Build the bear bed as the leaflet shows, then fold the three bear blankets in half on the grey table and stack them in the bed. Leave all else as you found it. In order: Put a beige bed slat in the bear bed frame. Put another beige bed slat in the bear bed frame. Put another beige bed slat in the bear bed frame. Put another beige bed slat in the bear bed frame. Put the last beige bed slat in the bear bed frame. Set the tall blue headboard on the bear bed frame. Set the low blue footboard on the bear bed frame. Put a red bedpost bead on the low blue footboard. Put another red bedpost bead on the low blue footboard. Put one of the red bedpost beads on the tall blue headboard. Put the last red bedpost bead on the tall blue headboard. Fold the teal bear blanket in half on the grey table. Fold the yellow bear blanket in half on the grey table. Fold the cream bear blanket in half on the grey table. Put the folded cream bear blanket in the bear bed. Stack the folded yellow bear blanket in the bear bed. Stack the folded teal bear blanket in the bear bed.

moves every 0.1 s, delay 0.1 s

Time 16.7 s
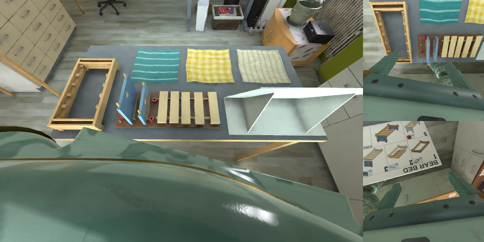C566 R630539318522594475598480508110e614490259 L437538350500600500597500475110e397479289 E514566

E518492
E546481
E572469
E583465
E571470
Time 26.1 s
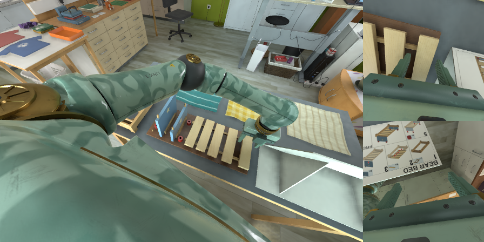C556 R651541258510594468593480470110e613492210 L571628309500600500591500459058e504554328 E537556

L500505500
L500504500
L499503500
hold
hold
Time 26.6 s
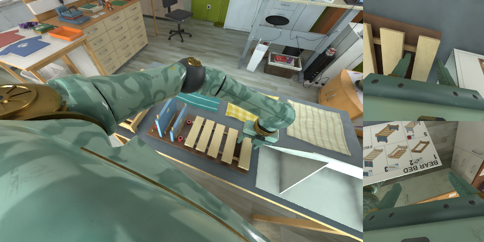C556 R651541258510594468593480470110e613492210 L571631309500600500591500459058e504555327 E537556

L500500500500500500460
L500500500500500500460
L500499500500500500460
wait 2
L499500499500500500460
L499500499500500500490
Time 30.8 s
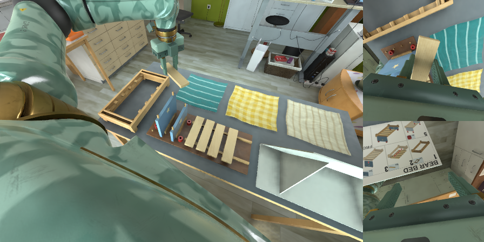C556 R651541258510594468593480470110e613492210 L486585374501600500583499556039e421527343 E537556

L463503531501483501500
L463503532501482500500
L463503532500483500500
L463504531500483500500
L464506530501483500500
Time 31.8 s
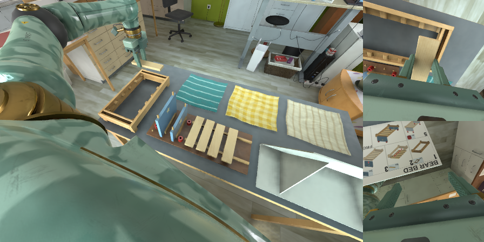C556 R651541258510594468593480470110e613492210 L449598405500600500539500592039e415533341 E537556

L492535504
L496526502
L498516501
hold
L500501499
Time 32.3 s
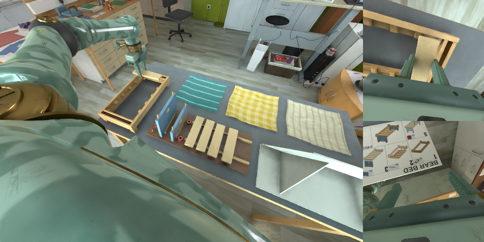C556 R651541258510594468593480470110e613492210 L446613407500600500538500592039e418539342 E537556

hold
hold
L500501501
L501503501
L502507502500501500500
L502509503500502501500e509502504
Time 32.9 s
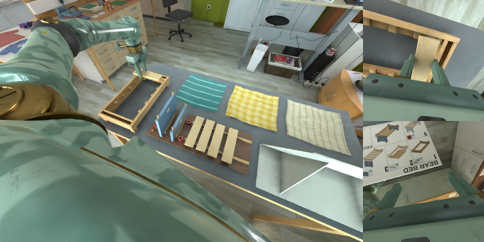C556 R651541258510594468593480470110e613492210 L446614407500600500538499592039e418540342 E537556

L502510503e509502503
L501510503500501500500e508503503
L500508501
L500505500
hold
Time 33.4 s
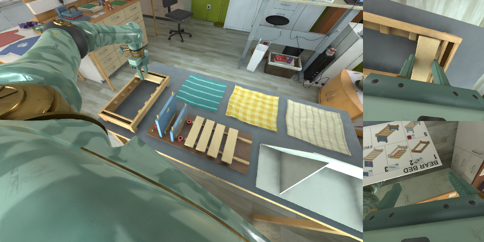C556 R651541258510594468593480470110e613492210 L447619409500600500541500591039e423541344 E537556

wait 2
L500500499
L499501499
L499502498499501500500
L499504498
L500505499
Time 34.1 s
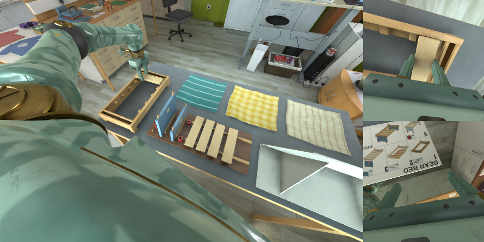C556 R651541258510594468593480470110e613492210 L446620408500600500541501591039e423542344 E537556

L500505500500500499500
L500505500
L500505500
L500505500
L500505499
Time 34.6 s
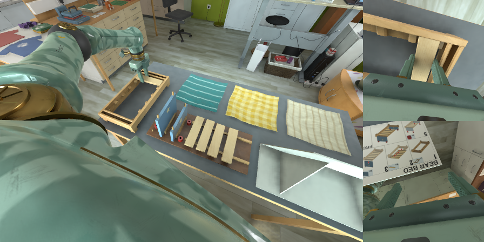C556 R651541258510594468593480470110e613492210 L447624408501600499541501591039e424544344 E537556

L500505499
L500505500
L499504500
L500499499
hold
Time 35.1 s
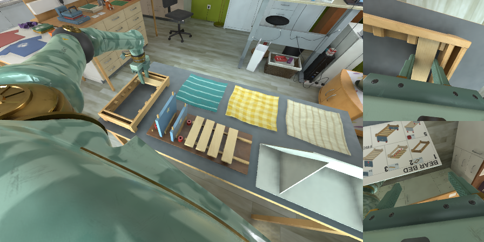C556 R651541258510594468593480470110e613492211 L447626409500600499541501591039e425545345 E537556

hold
hold
hold
hold
L499500500500500500510
L499500500500500500506
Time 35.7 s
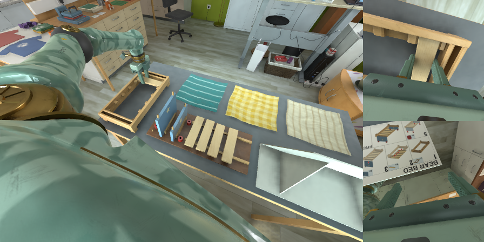C556 R651541258510594468593480470110e613492210 L447626408501600499541501591039e424544344 E537556

L500499500
hold
hold
L500498500
L500495500
L500490499
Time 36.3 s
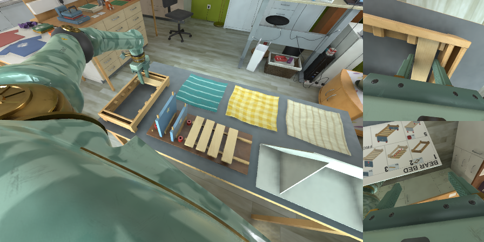C556 R651541258510594468593480470110e613492210 L447625408501600499541501591045e425544344 E537556

L500485499
L499480499
L500478499
L500486499
L500495499
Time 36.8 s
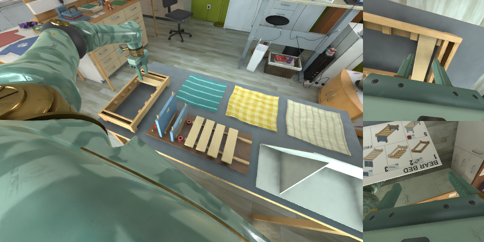C556 R651541258510594468593480470110e613492210 L446617408501600499541500591045e421541343 E537556

L500499500
hold
L500499500
L501495499
L503488498500501500500
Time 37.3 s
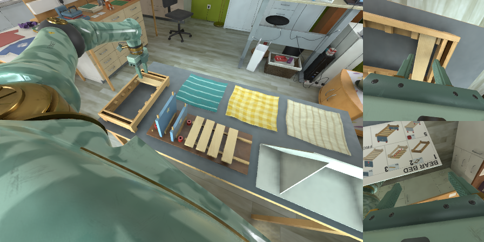C556 R651541258510594468593480470110e613492210 L447615408500600499541501591045e421540343 E537556

L506478497500502500500
L509469495500503500500
L512462493500504500500
L516459491500505500500
L522463485500509500500
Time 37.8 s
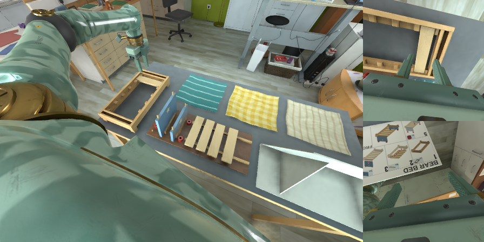C556 R651541258510594468593480470110e613492210 L451602406500600500545500589045e418535342 E537556

L529470479500513500500
L533480475500515500500e499489500
L536487472500516500500
L537493470499517500500
L536496470499517500500
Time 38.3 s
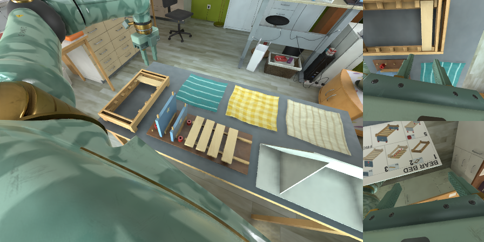C556 R651541258510594468593480470110e613492210 L466588395500600501565499576045e416529341 E537556

L536497470499517500500
L536497470499517500500
L537496470500518500500
L536496470500518500500
L536497470499517500500
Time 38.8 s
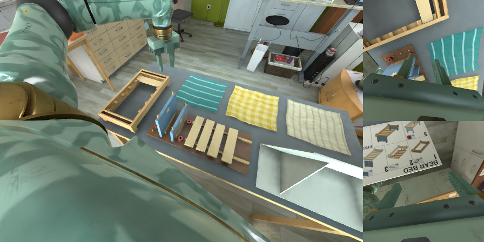C556 R651541258510594468593480470110e613492210 L486586379499600501586500552045e422528343 E537556

L536498469499517499500
L536499468500516499500
L535500467500516500500
L534501467499515500500
L534503466499515500500
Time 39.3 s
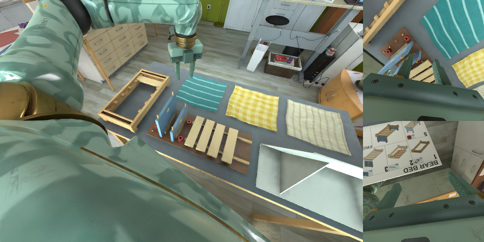C556 R651541258510594468593480470110e613492210 L505585362499600501597500522045e434526347 E537556

L533505465500514499500
L532506465500513499500
L531508464500512500500
L531509464500511500500
L531509464500511499500
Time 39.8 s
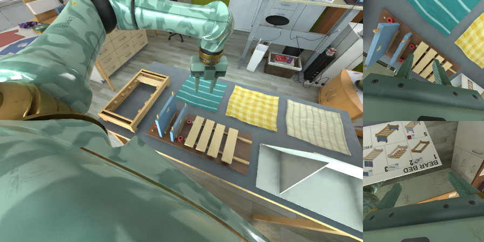C556 R651541258510594468593480470110e613492210 L523588343499600500600501497045e451526349 E537556

L530509464500511499500
L530509464500511500500
L531509464500511500500
L530510464499512500500
L529513465499511499500
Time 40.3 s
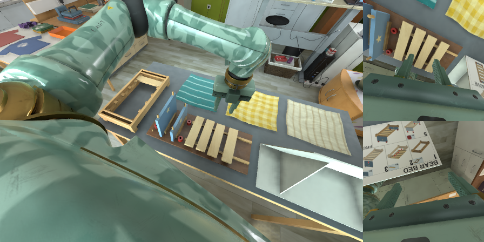C556 R651541258510594468593480470110e613492210 L541594322499600500596501474045e476529346 E537556

L526521469500510499500
L522530474500508499500
L514539484500505500500
L506544492500503500500
L501543498
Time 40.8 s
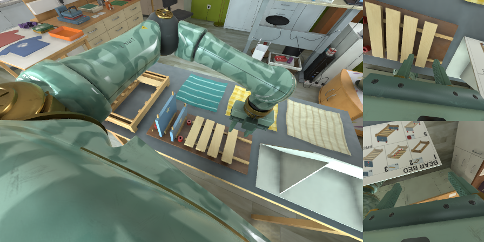C556 R651541258510594468593480470110e613492210 L552607309499600500592501460045e489537341 E537556

L499537500
L499526500
L499516501
L499507501
hold
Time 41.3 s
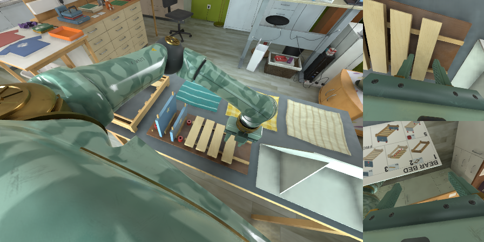C556 R651541258510594468593480470110e613492210 L553625308499600500591500459045e490549339 E537556

hold
hold
L500500499
L500501499
L499502499
L499503499501500499500
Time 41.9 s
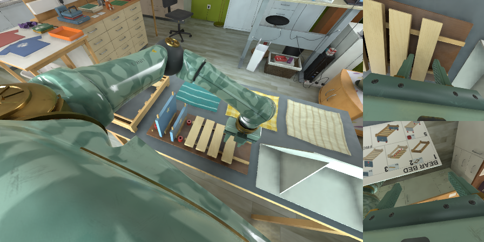C556 R651541258510594468593480470110e613492210 L553625308500600500591500459045e490549339 E537556

L499504499
L499505499
L500505499
L500505499
L500505500
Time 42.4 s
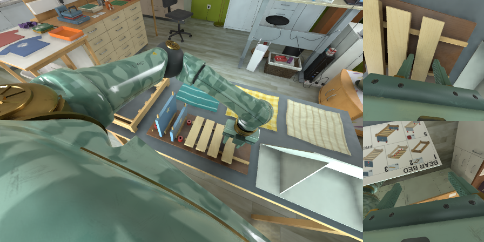C556 R651541258510594468593480470110e613492210 L553628307501600500591500459045e490551338 E537556

L499505500
L499505500e498507499
L500504500
L500502500
hold
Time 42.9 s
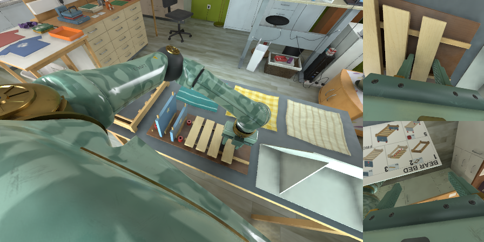C556 R651541258510594468593480470110e613492210 L553631308501600500591500459045e490554338 E537556

hold
hold
L499500500500500500460
L500500500500500500460
L500500500500500500490
L500500500500500500490
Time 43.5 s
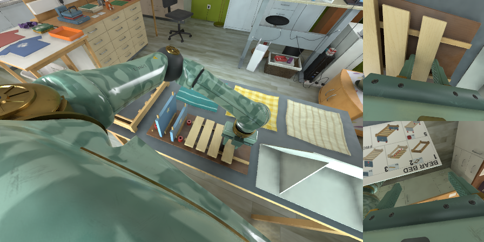C556 R651541258510594468593480470110e613492210 L553631308501600500591500459039e490554338 E537556

L499500500500500500490
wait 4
L500495499
L500488499
L500477500
L499467501
L495460503
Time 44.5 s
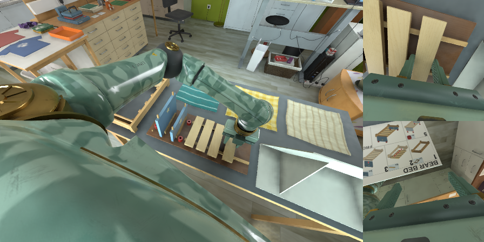C556 R651541258510594468593480470110e613492210 L553626308501600501591500459039e489550339 E537556

L490456505499498500500
L487455508499497500500
L485455510499497501500
L482457512500496501500
L479460515500494501500
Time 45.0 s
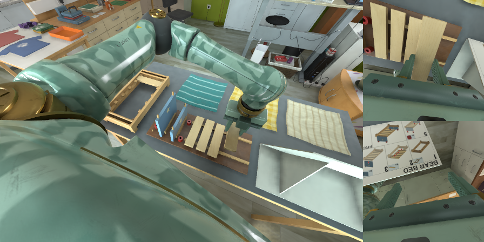C556 R651541258510594468593480470110e613492210 L547601312501600500593499463039e480531344 E537556

L474467520500492501500
L469474525499489501500
L466483528499487500500e459492508
L464491530500486500500
L464495531500486501500
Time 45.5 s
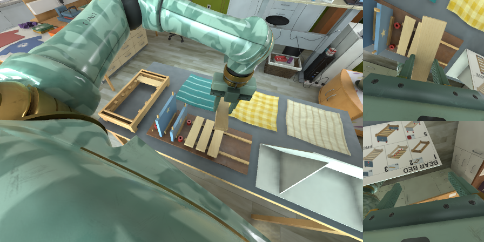C556 R651541258510594468593480470110e613492210 L533587323501600500598499478039e465523348 E537556

L464495531500486501500
L464496531500486501500
L464496531500485501500
L463496532500485500500
L464497531500485500500
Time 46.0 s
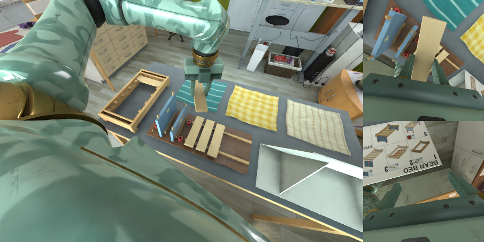C556 R651541258510594468593480470110e613492210 L514585340500600499600500505039e442522348 E537556

L464498530500485501500
L464498530501484501500
L464499529501483500500
L464500529500483500500
L465500527500484501500
